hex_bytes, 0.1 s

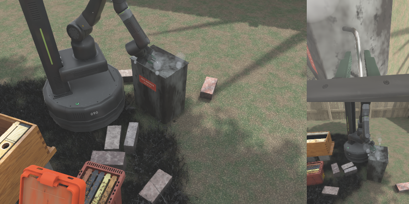R -30 1014 1458, 47 74 48, 52 -67 52, 24. Camera 1471, -2 69 73, 100 2 0

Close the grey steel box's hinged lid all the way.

800800800800800800C86
